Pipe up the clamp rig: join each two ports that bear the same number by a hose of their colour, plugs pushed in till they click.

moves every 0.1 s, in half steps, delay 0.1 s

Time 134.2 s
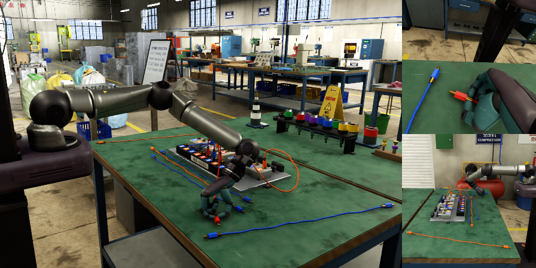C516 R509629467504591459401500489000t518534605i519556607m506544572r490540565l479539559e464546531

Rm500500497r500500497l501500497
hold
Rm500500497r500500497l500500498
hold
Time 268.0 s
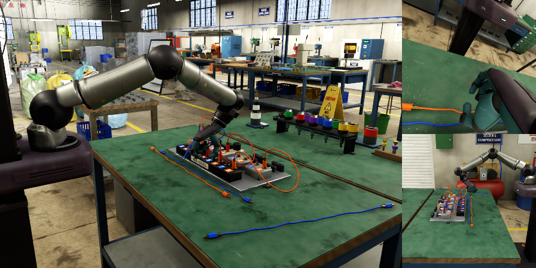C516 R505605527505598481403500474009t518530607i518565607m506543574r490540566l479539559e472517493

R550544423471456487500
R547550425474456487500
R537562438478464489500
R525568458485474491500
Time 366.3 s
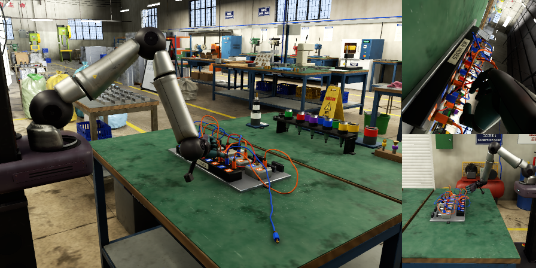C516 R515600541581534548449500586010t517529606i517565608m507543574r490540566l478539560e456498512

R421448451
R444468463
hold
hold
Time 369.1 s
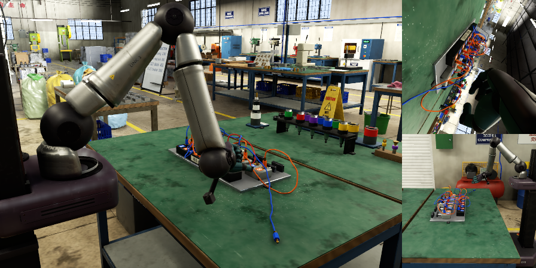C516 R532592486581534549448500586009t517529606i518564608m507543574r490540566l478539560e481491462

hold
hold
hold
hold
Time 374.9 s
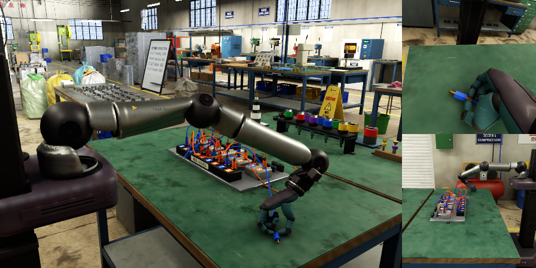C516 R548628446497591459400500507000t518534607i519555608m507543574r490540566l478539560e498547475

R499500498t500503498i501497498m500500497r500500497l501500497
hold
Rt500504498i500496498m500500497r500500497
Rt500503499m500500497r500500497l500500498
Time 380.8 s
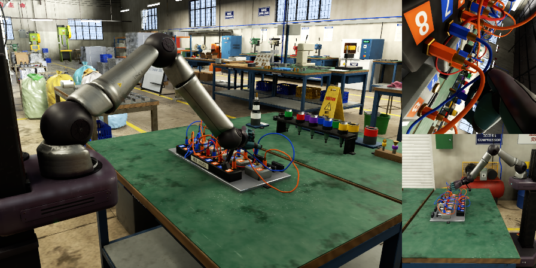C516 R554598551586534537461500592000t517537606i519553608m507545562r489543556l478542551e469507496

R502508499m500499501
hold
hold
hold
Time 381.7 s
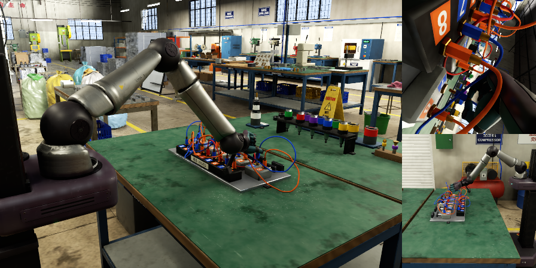C516 R556602551586535537461500592000t517536607i519553609m507545562r490543556l478542551e471511497

R500512497
R496508495497500505500
R495506494495500512500
R494504492491500518500t502515492i503486491
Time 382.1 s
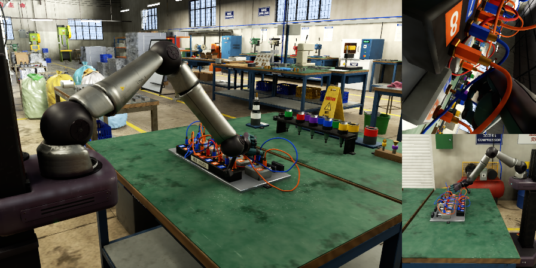C516 R556604551586536537461500592000t517536607i519553609m507545562r490543556l478542551e471512497

R494504489489500522500t503517490i504484489
R492504491491500523500t503520488i504482487
R493504488489500524500t504522486i505480484
R491506489489500524500t505524484i506478482
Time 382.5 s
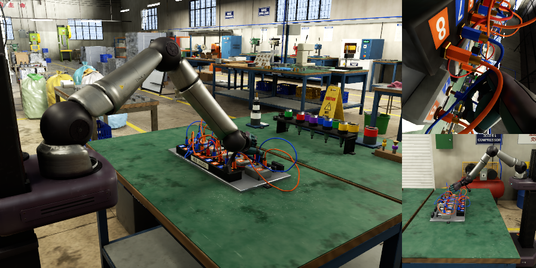C516 R555605550582546535461500592000t516537607i519553609m507545562r490543556l478542551e472509495

R490508488489500522500t505526481i506476479
R491508489493500516500
hold
Ri507475478
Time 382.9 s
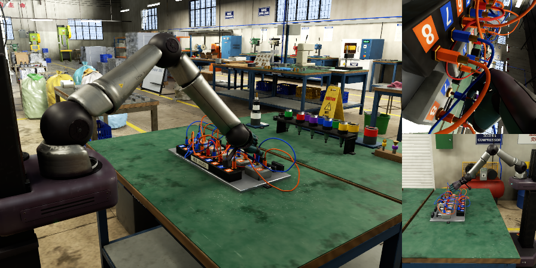C516 R554605549576555533460500592000t517537607i519554610m507545562r490543556l478542551e472507493

hold
hold
hold
R492514491t505526480i507474476
R491518489t505527479i507473475
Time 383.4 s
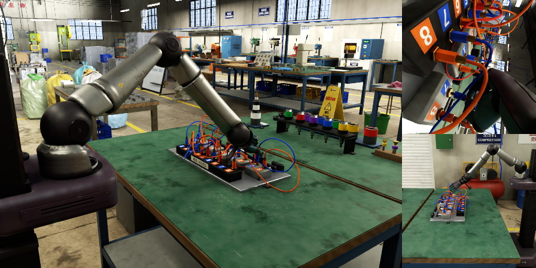C516 R554605549576556533460500592000t517537607i519554610m507545562r490543556l478542551e472506493

R491524486
R494524487
R494528487
R494530487
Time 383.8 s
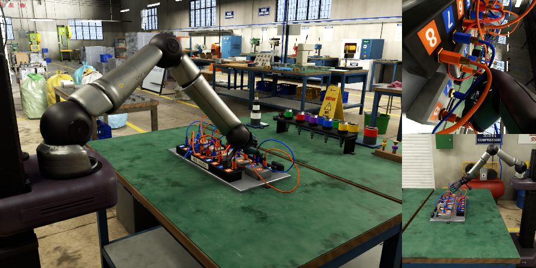C516 R554606549576556533460499592000t517538607i518555610m507545562r490543556l478542551e473507493

R493532488
R491532489
R493534488
R496528488
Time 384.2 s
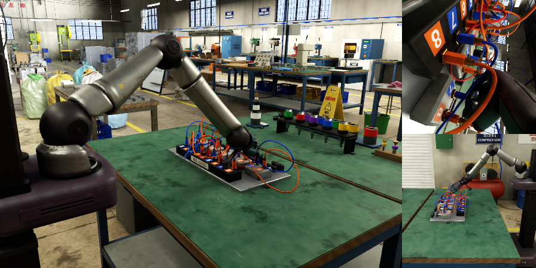C516 R554607548576556533460499592000t517539606i518556610m507545562r490543556l478542551e473508493

R497528490
R498528491
hold
hold
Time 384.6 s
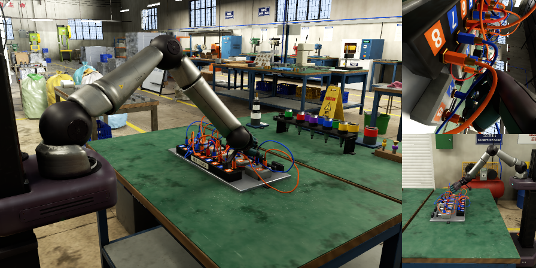C516 R554607548576556533460499592000t517540606i518556610m507545562r490543556l478542551e473509493

hold
R494520492t504522483i507473478m500500501
R492514496t502511494i503485489m500499505r500498504l501498503
R490508498t501497500i501501497m500497508r500497508l501498506
R492502499t500490500i499508498m500499507r500499506l501498507
R492500499t500489501i499509499m500500506r500500503
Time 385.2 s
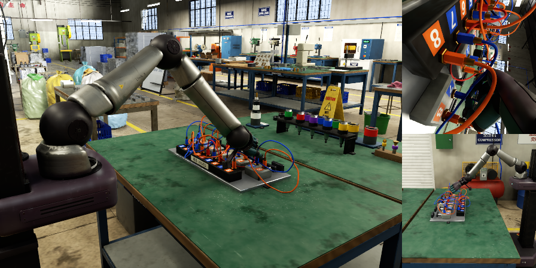C516 R554607549576557532461500592000t518538606i519557608m507543568r490540562l479540555e473508493

Rt500490501i498509500m500500503r500500502l500499503
Rt500497500i499503500m500500502r500500502
Rt500501500i500499500m500500502r500500502
Rr500500502
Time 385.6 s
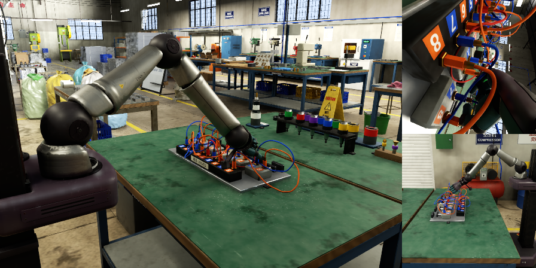C516 R553607549575557532461500592011t517528606i517566607m507543573r490541565l479539559e472507493

hold
R497496497
R485486491
R473474486
R466460484
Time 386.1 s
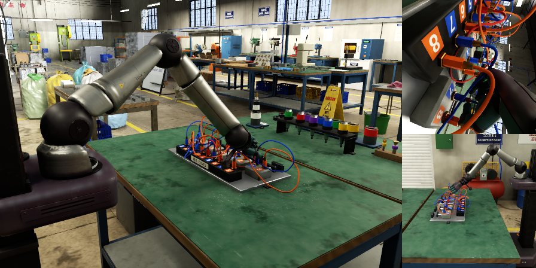C516 R552607548575557532461500592009t517530607i518564607m507543574r490540566l479539559e471506493

R466446484
R467426485
R467404485
R466384484
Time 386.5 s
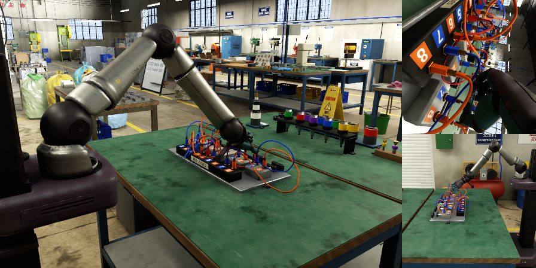C516 R547598546575557532460500592009t517530607i518564607m507543574r490540566l479539559e466496490

R461372480
R447374473e425408443
R431382463
R414408449
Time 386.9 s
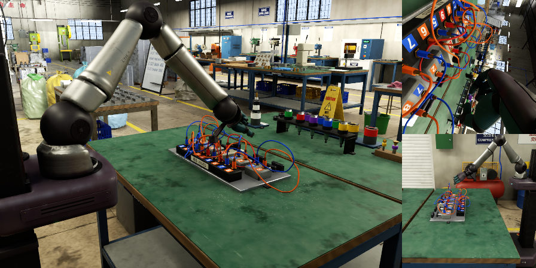C516 R541579544576557532460500592009t517530607i518564607m507543574r490540566l479539559e455482481

R400436435
R393470420502498499500
R391494408502496499500
R393514401502494496500
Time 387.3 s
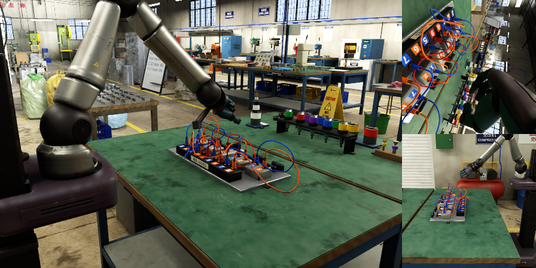C516 R525569534576557533460500592009t517530607i518564607m507543574r490540566l479539559e443471470

R395526400502494496500
R398532400502494496500
R401534401502494496500
R411530410
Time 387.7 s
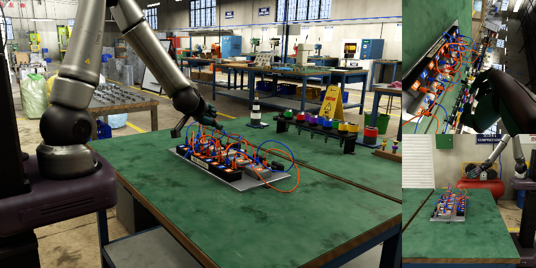C516 R509573519576555536457500590009t517530607i518564607m507543574r490540566l479539559e439467463

R425526424500496497500
R449516451
hold
R490504488
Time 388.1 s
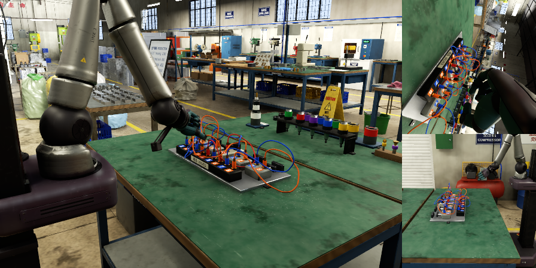C516 R499577509576553538455500589009t517530607i518564607m507543574r490540566l479539559e438466461

hold
hold
hold
hold
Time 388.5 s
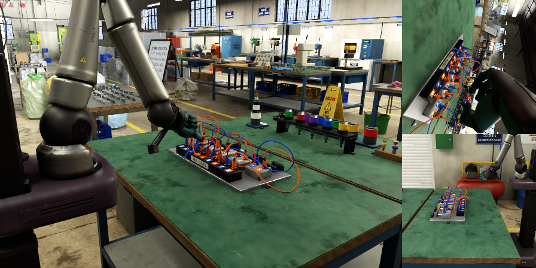C516 R497577508576553538455501589009t517530607i518564607m507543574r490540566l479539559e438466460

hold
hold
hold
hold
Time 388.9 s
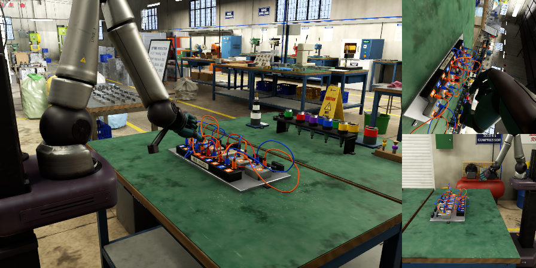C516 R497577508576553538455501589009t517530607i518564607m507543574r490540566l479539559e438466460

hold
hold
hold
hold
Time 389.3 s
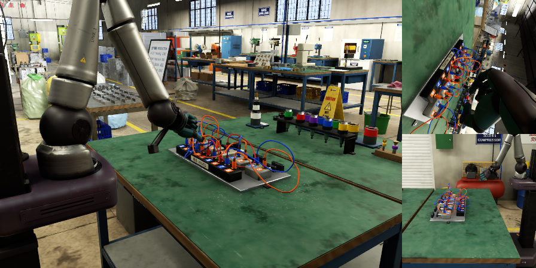C516 R497577508576553538455501589009t517530607i518564607m507543574r490540566l479539559e438466460

done
